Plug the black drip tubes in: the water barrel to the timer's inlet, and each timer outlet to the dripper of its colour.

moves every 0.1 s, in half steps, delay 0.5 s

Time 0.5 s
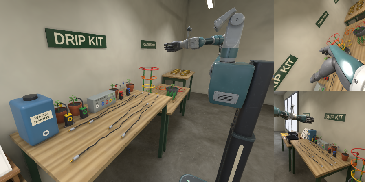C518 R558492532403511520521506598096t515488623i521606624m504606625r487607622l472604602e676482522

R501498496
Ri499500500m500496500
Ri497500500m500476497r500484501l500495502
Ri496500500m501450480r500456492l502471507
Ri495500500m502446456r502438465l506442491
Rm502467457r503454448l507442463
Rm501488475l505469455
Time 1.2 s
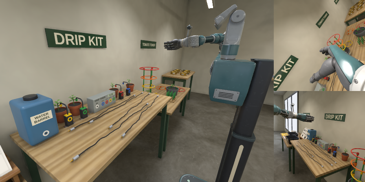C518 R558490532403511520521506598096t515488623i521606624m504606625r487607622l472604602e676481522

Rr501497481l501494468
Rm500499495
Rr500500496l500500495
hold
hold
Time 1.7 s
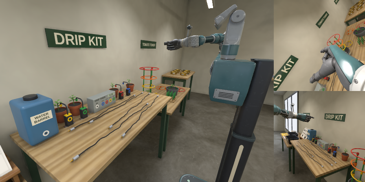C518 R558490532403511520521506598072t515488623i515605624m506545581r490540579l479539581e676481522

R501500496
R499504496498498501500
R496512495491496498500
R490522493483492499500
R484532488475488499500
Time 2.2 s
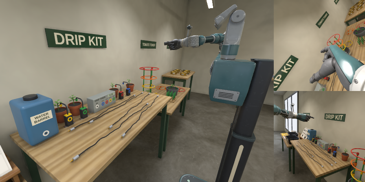C518 R558490532403511520521506598072t515488623i515605624m506544575r490540567l479539560e676481522

R481542485468482498500
R479548477460478499500
R477552469451474501500
R474550459441472504500
R474542453436468510500
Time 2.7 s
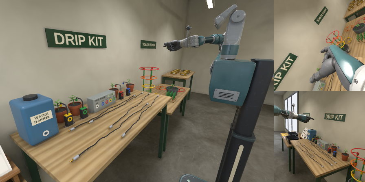C518 R556495531402514514516516597072t515488623i515605624m506544575r490540567l479539559e675483524

R477528448430466516500
R479510448423466522500
R485490452417468529500
R488468466413472537500
R497448488409478544500
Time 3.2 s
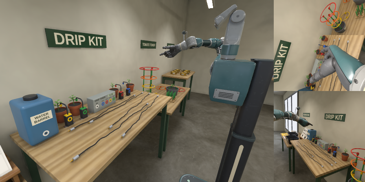C518 R550507522402511484493558581072t515488623i515605624m506544575r490540567l478539559e676494531

R505434519404486550500
R517430553401494555500
R530434593399504555500
R542452629399516555500
R557480659397526554500
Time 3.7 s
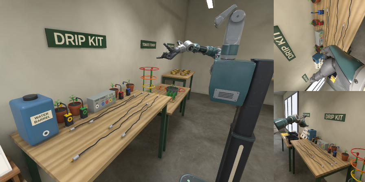C518 R547501513413464468457589516072t515488623i515605624m506544574r490540567l479539559e677514538

R569518680398534549500e519604480
R582558689398540543500e513606473
R589600685400544536500e516596468
R597638668400548528500e516588462
R601668644404548521500
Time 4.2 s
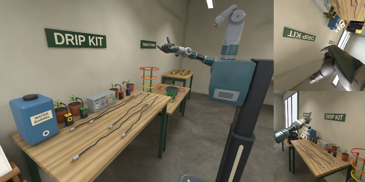C518 R556486543443422528421543457072t515488623i515605624m506544574r490540567l479539559e681536537

R600688611407546516500e515572458
R596698577411544510500e515562458
R592696545416540505500e513556457
R583686516423534501500e513546459
R575670494431528499500e512540461
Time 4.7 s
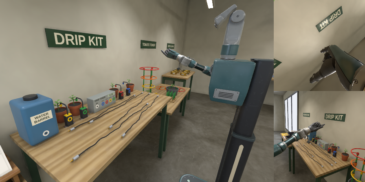C518 R581515591487470595403484482072t515488623i515605624m506544574r490540567l479539559e685559529

R564650478439524496500e509534466
R553626468445520497500e506528469
R542602465455516496500e506522476
R531576469466510497500e505516480
R520552476477506498500
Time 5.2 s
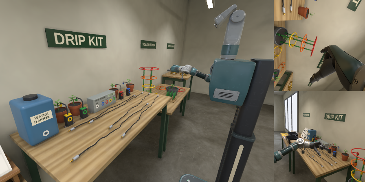C518 R604567603519539590405484527072t515488623i515605624m506544574r490540567l479539559e689573518

R512528484485504500500
hold
hold
hold
hold
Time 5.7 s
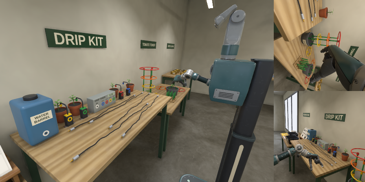C518 R615593595530568567409499541072t515488623i515605624m506544574r490540567l479539559e690579512

hold
R499496496
hold
hold
hold
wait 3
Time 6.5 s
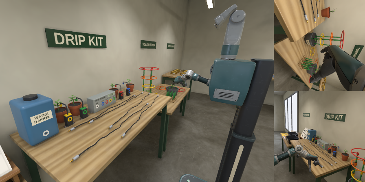C518 R615595594530570565409500542072t515488623i515605624m506544574r490540567l479539559e691579512

B505503500
B515510500
B527519500
B538526500
B546532501
B551536501
R500500500 B554538500
B554537499
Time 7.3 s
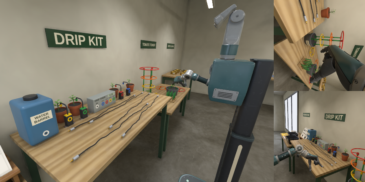C518 R610594594530570565409499542072t515488623i515605624m506544574r490540567l479539559e684579512

B551535500
B545531500
B537525500
B527518500
B516511500
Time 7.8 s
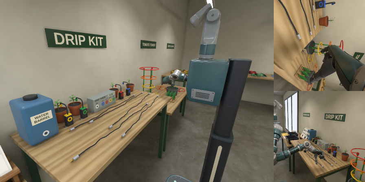C518 R577594592530569565409500542072t515488623i515605624m506544574r490540567l479539559e653579510

hold
hold
hold
hold
hold
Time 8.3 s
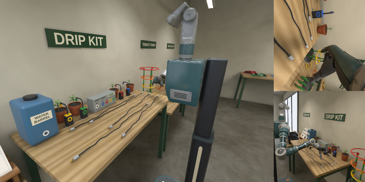C518 R556594591531569565409500542072t515488623i515605624m506544574r490540567l479539559e632579508

hold
hold
hold
hold
hold
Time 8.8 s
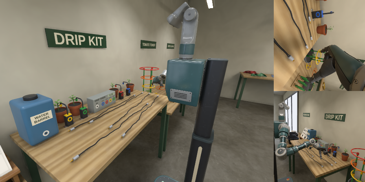C518 R557594591530570565409500542072t515488623i515605624m506544574r490540567l479539559e632579508

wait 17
R505520496t500503501i500491502
R511540495500502500500t500509502i500486502
R515550494t500511501i500484497
R513546494t500512500i500488492
R510536493t500509497i500489485
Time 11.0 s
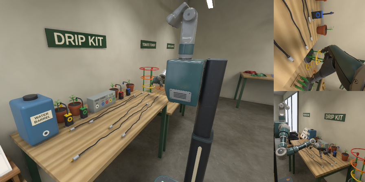C518 R556594591530570565409500542072t515488623i515605624m506544574r490540567l479539559e632579508

R507522494t500509492i501490486
R503510497t500512484i501490491
R501506498500502500500t500510485i501490497
Rt501511490i501494499
Rt501510496i501495500
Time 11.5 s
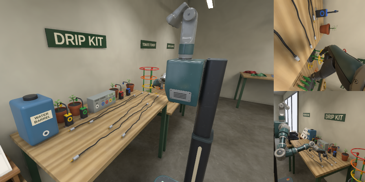C518 R559604591531570565410500543048t515501624i515585619m506544574r490540567l479539559e633583503

Rt501507499i501497499r500501499
Rt500510497i502486494m500500498r500500498l500501498
Rt500500499i500499500m501500500r500500499l501500500
Rt500501501m500500501
R499502498t501499501m500500501r500500501l500500501
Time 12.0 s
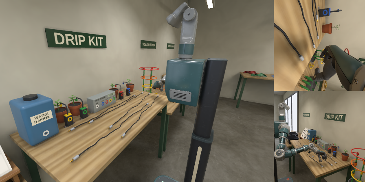C518 R560607590532570564410500544023t516518607i517570608m506544574r490540567l479539559e632584502

R501522496500498500500
R500546492
R501564489500496500500
R501568489
R502558491
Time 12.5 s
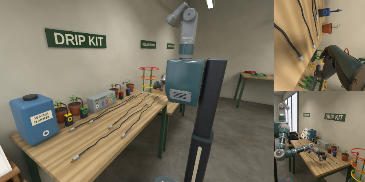C518 R560607590532570564410500544014t517525606i518566607m506544574r490540565l479539559e632584502

R501546496
R499532496
R499526498
R499518498
R501514498
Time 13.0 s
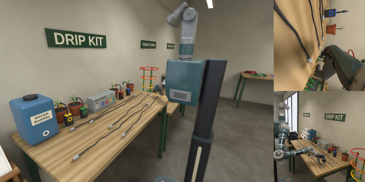C518 R560620589530570565409500542014t517526606i517567608m506544574r490540566l478539559e631589496

R501508496
Rt500500501
R499510498
Rt500500501
Ri500501501
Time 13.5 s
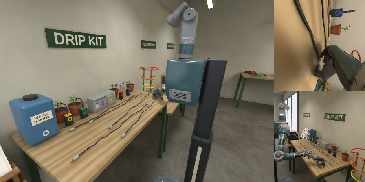C518 R560627589530569565409500542014t517526606i517567607m506544574r490540566l478539559e630591494

Rt501500501
R501508496t501502501i500498501
R500506494t501505500i500496501
R502504493499500498500
Ri501495500
Ri501494500
hold
Rt500502500i501495500
Ri501494499
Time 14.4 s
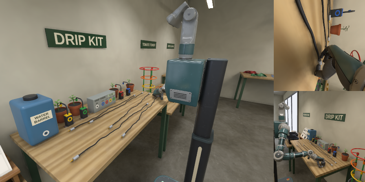C518 R560627589530569566409499542011t517529606i517566608m506543574r490540566l478539559e630591494

Rt500502500
Rt500501500i500499500
Rt501506497i501493497m500500499r500500499l500500499
Rt502514492i503486491m500500497r500500497l501500497
Rt503519488i505480487
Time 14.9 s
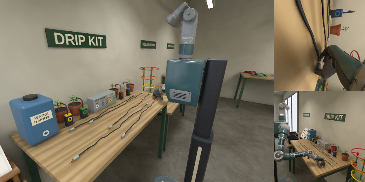C518 R560627589530569566409499542005t517533606i518562608m506543574r490540566l478539559e630591494

Rt502518489i504481488m500500497r500500497l501501497
Rt502519489i504480488m500500497r500500497
R503500495499498498500m500500497r500500497l500500498
R500480494501492498500i504479487m500500497r500500497l500500498
R495454491504482499500
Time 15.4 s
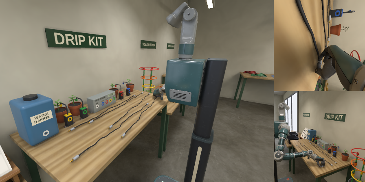C518 R560627589530569566409499542002t518535606i518560607m506544572r490540564l479539557e630591494

R476430480506472500500t502517489i503481487m500500497r500501497l500501498
R453426467506466498500t501513492i502485491m500500497l500501498
R431440453506466498500t501508495i501489494m500500497r500501497l500501498
R418456446506466498500t501507496i499490494m500500497l500501498
R412470444506466500500m500501498r499501499
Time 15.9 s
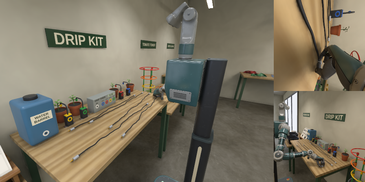C518 R560625588528569567408500539002t518535606i519560608m506544568r490540560l479540554e634588495

R410472446506466500500t502508496r499502499
R413478450506466500500t502510495i502490494
R414482453504464499500m500501500
R416488459502462499500r500501500
R419492462500462500500t501512494i502488493
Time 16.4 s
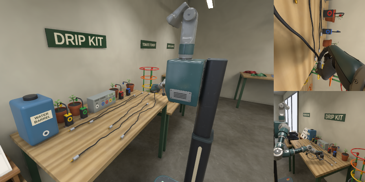C518 R544610578508564576401500510002t517534606i518559608m506544563r491541556l478542551e637578503

R420498466498462501500t501514493i503486492
R420498466498460501500t502516491i504484490
R419500471499460502500t502518490i504483489
R420500475498462501500t502520488i504481487
R425500484495464497500e439468548
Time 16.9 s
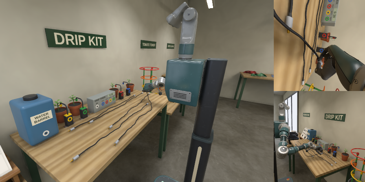C518 R521605567484561577402501479003t518534606i518559608m506545563r490543556l478542550e630571516

R431498492492464494500e438484538
R433498498490464493500e433506527
R430496503489464491500
R429498505489464491500
R434500508490464493500
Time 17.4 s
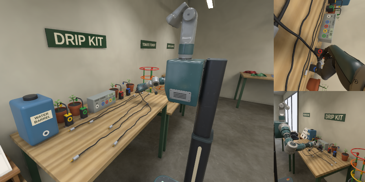C518 R499605559460562567415501448003t518534606i518559608m506545563r490543556l478542550e617560531

R449500510492470494500
R465500510495478495500t502518490i503482488
R481500507497488497500t501514493i502486491m500500499r500501499
R490500503498494499500t501509496i502490494l500501499
R496500501499496498500t500507496i500491494
